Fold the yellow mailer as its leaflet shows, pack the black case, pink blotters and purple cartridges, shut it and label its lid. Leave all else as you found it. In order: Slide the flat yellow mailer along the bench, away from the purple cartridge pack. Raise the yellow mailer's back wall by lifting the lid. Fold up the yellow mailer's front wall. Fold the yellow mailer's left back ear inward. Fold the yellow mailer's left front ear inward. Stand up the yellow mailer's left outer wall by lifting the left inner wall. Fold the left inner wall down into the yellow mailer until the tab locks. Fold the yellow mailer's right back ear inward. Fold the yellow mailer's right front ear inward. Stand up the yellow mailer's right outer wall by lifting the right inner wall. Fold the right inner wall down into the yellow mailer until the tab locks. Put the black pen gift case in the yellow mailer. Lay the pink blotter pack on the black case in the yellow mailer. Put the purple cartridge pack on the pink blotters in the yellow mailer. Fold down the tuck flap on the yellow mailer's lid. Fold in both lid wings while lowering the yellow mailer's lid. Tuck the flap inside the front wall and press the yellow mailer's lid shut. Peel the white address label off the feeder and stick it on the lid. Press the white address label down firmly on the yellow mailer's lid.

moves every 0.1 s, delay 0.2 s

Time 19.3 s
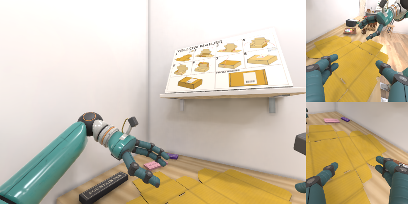C498 R558543304506556583597478508090t500446646i512553647m488552647e602532203 L502540331587544478475500403090t500554646i512447647m488447647e431551283 E531498

R500496489509508512500e497509481
R499497490507506509500e497507485
R499496493505504507500e498504489
R500499496503502505500e498503492
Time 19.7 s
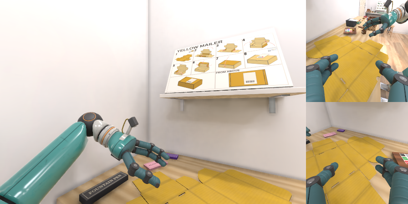C498 R557541299507546589600495494090t500446646i512553647m488552647e601536194 L502540331587544478475500403090t500554646i512447647m488447647e431551283 E531498

R500499498e499502496
Re500501499
hold
hold
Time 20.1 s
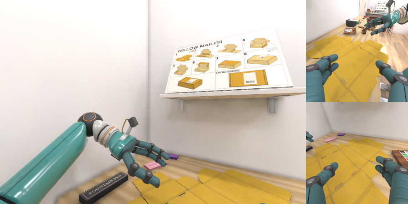C498 R557540298507544590600500492090t500446646i512553647m488552647e600537192 L502540331587544478475500403090t500554646i512447647m488447647e431551283 E531498

E499501
E487516
E463543
E434578
E409607
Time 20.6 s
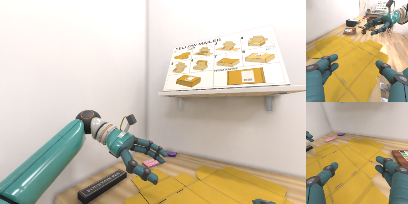C502 R554539301502544590600500497090t500446646i512553647m488552647e602535197 L497538330588544482480500402090t500554646i512447647m488447647e428550279 E528502

E396624
E396623
E411606
E439573
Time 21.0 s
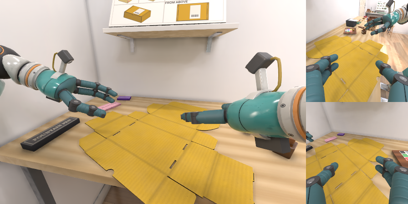C529 R521528316467544584593500537090t500446646i512553647m488552647e606524240 L457527321588544518520500402090t500554646i512447647m488447647e414538247 E505529

hold
hold
hold
hold
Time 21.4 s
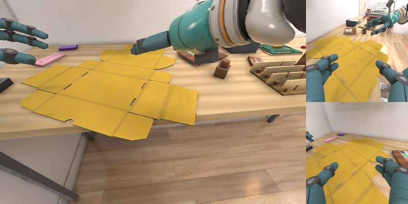C543 R502522321450544575583500555090t500446646i512553647m488552647e601519263 L438522313582544536540500408090t500554646i512447647m488447647e411533231 E493544

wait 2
R500502500 L499502504
R501512503 L494512523e488490509
R502523506500501500500 L488524544e486482523
R503528508 L484530555
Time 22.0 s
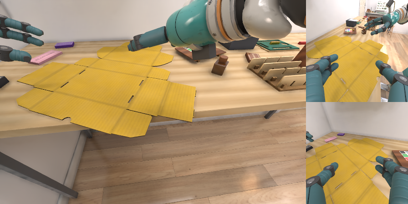C544 R501523321450544575583500556090t500446646i512552647m488552647e601519263 L438523314582544536540500408090t500554646i512447647m488447647e410531232 E492544

R503529507 L485530555500500500500
R503524506e503504491 L487525547
R502520504e502502494 L489521540
R502517504 L490518535
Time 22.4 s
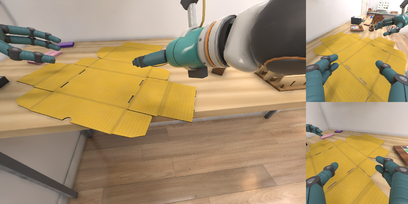C544 R502535324451544575584500555090t500446646i512553647m488552647e602522258 L431535336583543535539500408090t500554646i512447647m488447647e408520248 E492544

R502513503 L493513523
hold
L499501501
hold
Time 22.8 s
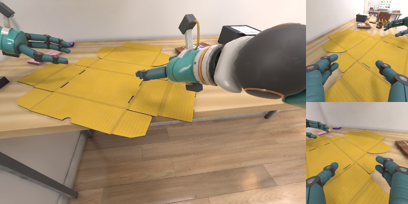C544 R503541325451544575584500555090t500446646i512553647m488552647e602523256 L428541348583543536539500408090t500554646i512447647m488447647e408511259 E492544

hold
R500503500 L500504502
R499507500 L499509504
R499510500 L499511504
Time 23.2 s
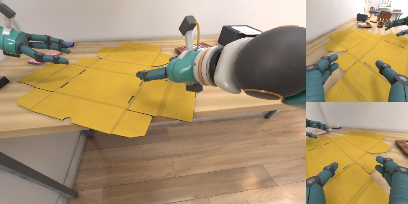C544 R503541326451544575584500555090t500446646i512553647m488552647e602523256 L428542348582544536540500408090t500554646i512447647m488447647e408510259 E492544

R499510501 L499511503
R499511500 L499511501
R498511499 L500512500
R498511499 L501512499
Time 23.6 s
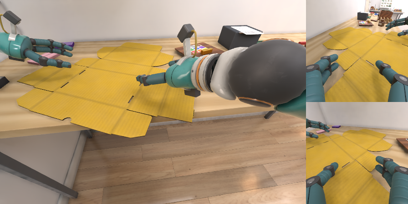C544 R503545326451544575584500555090t500446646i512553647m488552647e601525254 L428546350583544536540500408090t500554646i512447647m488447647e409508262 E492544

R498511499e498503498 L502511498
R499509499 L501507498
L500503499
R500503500
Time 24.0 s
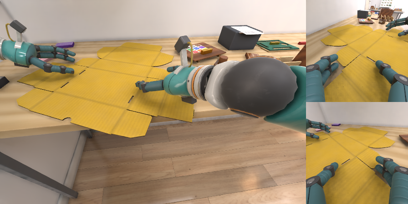C544 R502549325451543575584500555090t500446646i512553647m488553647e600527253 L428551349583543536540501408090t500554646i512447647m488447647e409508262 E492544

hold
hold
R499502497 L499502497m500501500
R498502494 L498502494
R501502498499496501500 L498502488499496500500
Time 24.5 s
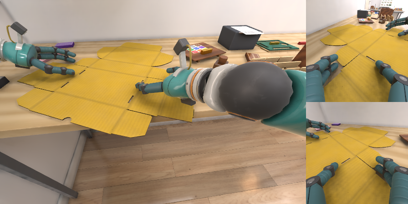C544 R502549325451543576584499555090t500446646i512553647m488553647e600527253 L428551349582543536540501408090t500554646i512447647m488446647e409509262 E492544

R506502505499492501500 L500502482498492500500
R509502511499489500500 L502502478498489500500
R509503514498487500500 L504503477499487499500m500503500
R509503515498486500500 L504503475499486499500
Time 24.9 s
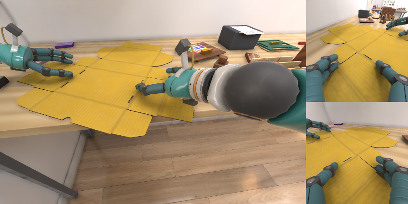C544 R503549326445543572579499561090t500446646i512552647m488552646e605522256 L428551344579544542546501411091t500554646i512447647m488445646e410522248 E492544

R509503515499485501500 L505503473499486499500m500505501
R508503515499485501500m500502500 L507503473499486499500
R506503515498485500500m500503500 L508503473499485499500m500506501
R505503514498488500500 L507502477498488499500m500508501
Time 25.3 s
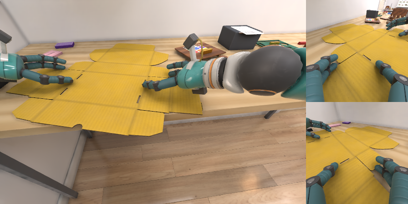C544 R506549331432543559565499576089t500446646i512552647m488551646e612508265 L429551334569544558563502423091t500554646i512447647m488444646e415535229 E492544

R504503509499493501500m500503501 L504502486498493498500
Lm500509501
L501502499499500499500
R500503501498500500500
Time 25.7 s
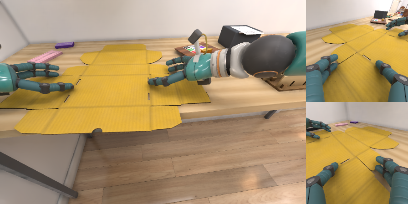C544 R507549335424543549554499584090t500446646i512553647m488552646e613499271 L431551327560543567574501433091t500554646i512447647m488445646e419540219 E492544

Lm500509501
hold
Rm500503500 B497499500
Lm500509500 B488494500
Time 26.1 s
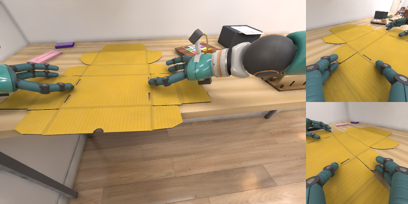C544 R507549335424543549554499584090t500446646i512553647m488553647e613499272 L431551327560543567574502433090t500554646i512447647m488446647e419540219 E492544

B474487500
B461482500
Rm500498500 B456480500
Rm500496500 L502502497 B461482500
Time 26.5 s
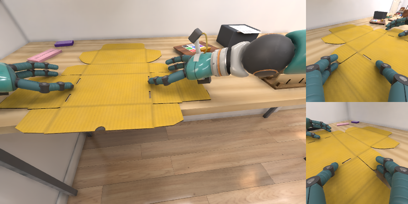C544 R507549335424543549553499585092t500446646i512553647m488557647e614498269 L431551327560543567574502433090t500554646i512447647m488447646e421539216 E492544

Rm500495500 B474488500
Rm500495500 Lm500504501
Rm500495501 Lm500503501
Rm500494501 Lm500501501
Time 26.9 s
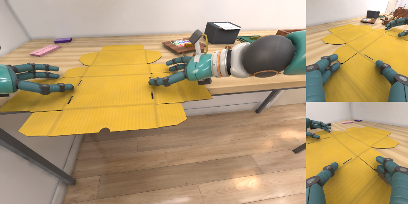C544 R507549335424543549554499584092t500446646i512553647m488556646e612499273 L431550327560544567574501433088t500554646i512447647m488451646e419540219 E492544

hold
Lm500495500
Lm500493500
Rm500495501 Lm500493500
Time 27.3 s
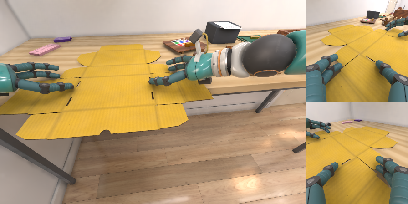C544 R508549335424543549554499584091t500446646i512553647m488554646e612499272 L431550326560543567574501433086t500554646i512447647m488455647e419540219 E492544

Lm500492500
Lm500491500
Rm500495500 Lm500491499
R500500501500500500500m500494500 L500500501500500500500m500491499
Re500505496 Lm500492499
R499500500e500510493 Lm500494499
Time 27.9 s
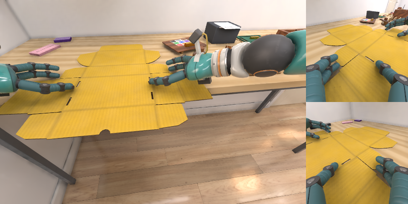C544 R508549335424543549554498584090t500446646i512553647m488553647e613499272 L431550326560543567574501432090t500554646i512447647m488447647e419540219 E492544

Re499512492 L500500500m500502500
R500501499m500499500e499513490 Lm500504500
Rm500500501e498515489
R500501500m500501500e497517488
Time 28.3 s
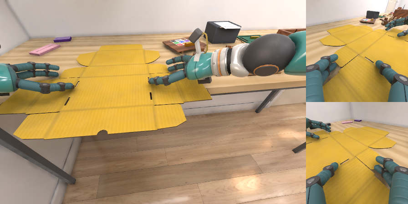C544 R508549335424543549554499584088t500446646i512553647m488549647e612503268 L431550326561543567574501432091t500554646i512447647m488444646e419540219 E492544

Rm500502500e496519486
Rm500503500e494521484 Lm500501500
Rm500503500e492524482
Re490525482
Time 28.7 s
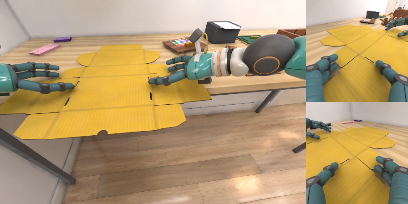C544 R507549335424543549554499584089t500446646i512553647m488551647e611511262 L431550326561543567574501432090t500554646i512447647m488446646e419540219 E492544

Re492518487
R501501500
hold
Rm500502500
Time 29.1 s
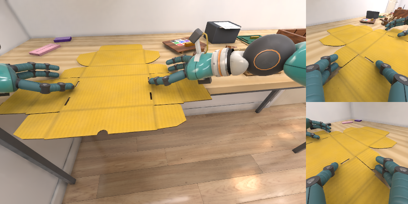C544 R507549335424543549554498584090t500446646i512553647m488552647e608518257 L431550326561543567574501432090t500554646i512447647m488447646e419540219 E492544

hold
R500498500m500502499 L499499500t500495500i500505500m500506500
R500490502 L498495503t500490500i500510500
R499483501t500505500i500495500m500495500 L497490506499500499500i500505500m500506500
R496487495500500499500i500490500m500489500 L495489509496500497500t500499500i500505500m500506501
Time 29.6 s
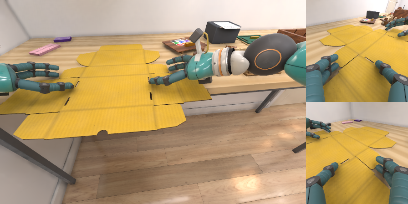C544 R508547335424543549554499584090t500446646i512553647m488554646e608518258 L431549327561543567574501432082t500550646i512451647m488450646e419539219 E492544

R492496486i500495500m500494501 L494490511492500493500t500502500i500503500
R487500474501501498500t500502500i500495500m500495500 L493490513488501488500t500501500m500504500
R484500465502501497500i500497500m500497500 L492491515484501484500t500498500
R480500457503501496500t500502500 L491491517481501481500t500496500
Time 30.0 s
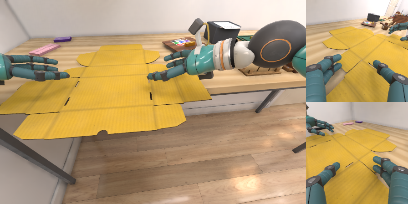C544 R504544329425544549554497584079t500451646i512546647m488546647e606522254 L429545331565543562573486433075t500548646i512456647m488456647e415536227 E492544

R478500454503501496500t500503500 L491492517479501480500t500497500i500503500m500502500
R478500453502501497500t500504500 L492493518480501481500t500501500i500501500m500499500
R479499454502501497500t500501500i500499500m500498500 L492494518483500484500t500499500m500499500
R481500458t500505500i500495500m500495500e481517469 L494496518487500489500m500499500
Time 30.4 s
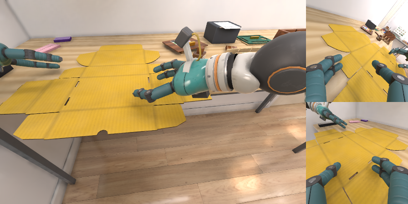C544 R496544310428546552555491583073t500453646i512543647m488544647e599533239 L425541339579538548562448441070t500545646i512458647m488458647e410526243 E492544

R484500464501500499500t500499500i500499500m500499500e484512474 L496498517492500493500
R487501471t500502500i500501500m500501500e487509477 L498501517496500497500
R489503475e489506479 L499504517
R490506478e491505481 L500506518
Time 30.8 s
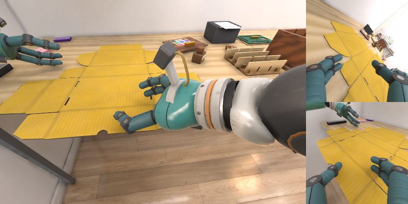C544 R489544295430547554555488583070t500455646i512541647m488542647e591539227 L424540346583534543554433449070t500544646i512458647m488457647e408516254 E492544

R492506482500500500500e493503484 L500507516
R496504490 L500505509
hold
hold
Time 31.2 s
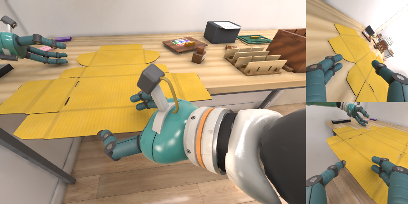C544 R486546287430547554555488582070t500456646i512543647m488543647e589541220 L424542352583534543554433449070t500544646i512458647m488457647e408507262 E492544

hold
R500508500
R500515500 L501501500
R500517500 L501502500
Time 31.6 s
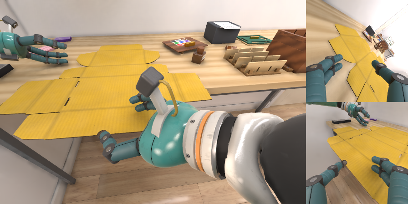C544 R486547287430547554555488583070t500456646i512543647m488543647e589541220 L424542352583535543554433449070t500544646i512458647m488457647e408507262 E492544

R500515500 L501501500
R500511500 L502501501
R500507500 L506501501
L520501502
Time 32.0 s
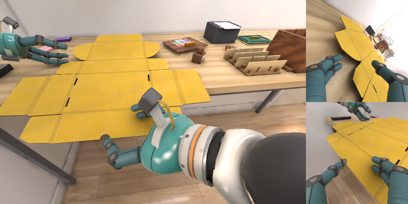C544 R486553287430547554555488583070t500456646i512543647m488543647e589541218 L424543352583535543554433449070t500544646i512458647m488457647e409508262 E492544

L536501504
L545501505
R500499500t500504500i500496500m500496500 L543500505
R499492501t500512500i500488500m500488500 L529500503
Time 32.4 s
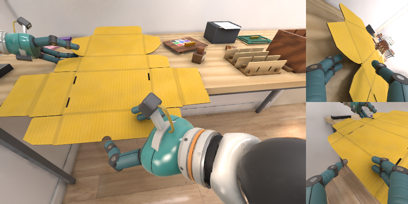C544 R486554287430547554555488583070t500456646i512543647m488543647e589541218 L437543354583535543554433449070t500544646i512458647m488457647e415515259 E492544

R498485502 L514500501
R497480503t500502500i500498500m500498500e496501512 L504500500
R496479505t500511498i500492499m500492499e494501513 L501500500i500499500
R494485508500502501500t500503499i500498499m500498499e489503508
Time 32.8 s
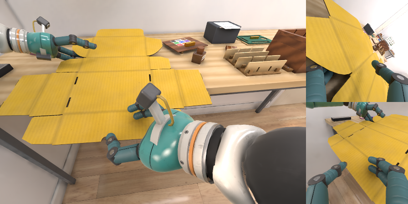C544 R485549288430547554555488583051t500466646i512533647m488534647e588541220 L445543354583535543554433449070t500544646i512458647m488457647e420518259 E492544

R491492513501505503500t500511498i500491499m500491499e483505501
R487497518502508505500t500498501i500500501m500499501 L500501500
R484497523503511507500i500501501m500500501
R482498527503513509500
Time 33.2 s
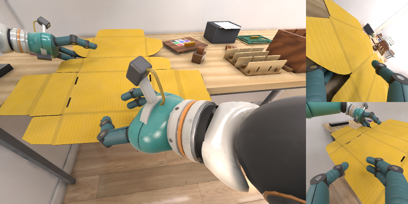C544 R481544293432543559561490579038t500473644i512528646m488528646e581543221 L446543354583535543554433449070t500544646i512457647m488457647e420518259 E492544

R481498528503514510500t500498500i500501500
R481498528503514509500
R483499526502512508500
R487500522502509507500e468498496
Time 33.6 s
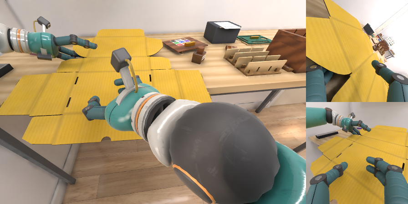C544 R473543306440532573576496565044t500469646i512530647m488530647e562545215 L446543355583535543554433449070t500544646i512457647m488457647e420518259 E492544

R491501517501507505500e481498503
R495503512
R498507509
R500512506
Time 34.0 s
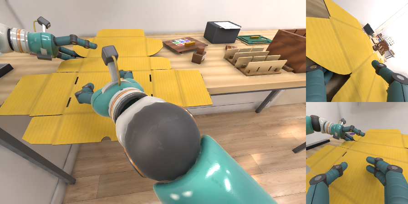C544 R469543314445526579582501557044t500469645i512530647m488530647e553544215 L446543355583534543554433449070t500544646i512457647m488457647e420517259 E492544

R500514504
R500510502 Li500501500
hold
hold
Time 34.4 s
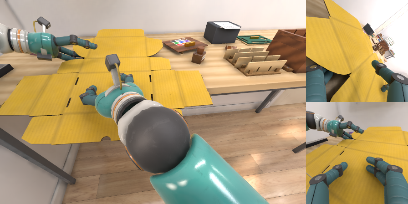C544 R469547316445526579582501557044t500469645i512530647m488530647e552544216 L446543355583534543554433449070t500544646i512457647m488457647e420517259 E492544

hold
hold
R500504500500500500500
R500506500
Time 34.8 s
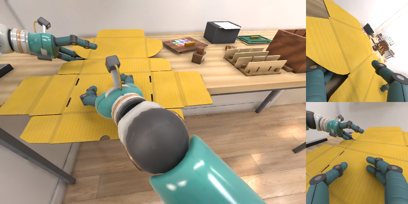C544 R469548316445526580582501557044t500469645i512530647m488530647e552544216 L446543355583534543554433449070t500544646i512457647m488457647e420517259 E492544

R500509500m500501500
R500511500 Li500501499
R501513500
R501514500
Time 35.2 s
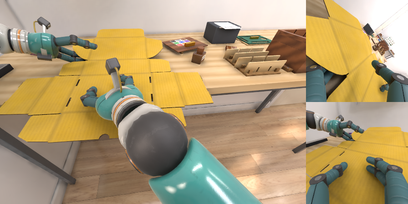C544 R469548316445524580582500557044t500469645i512530647m488530646e552544215 L446543355583534543554433449070t500544646i512457647m488457647e420517259 E492544

R501514500
Rm500500501 Li500502500
R501513500
Li500503501
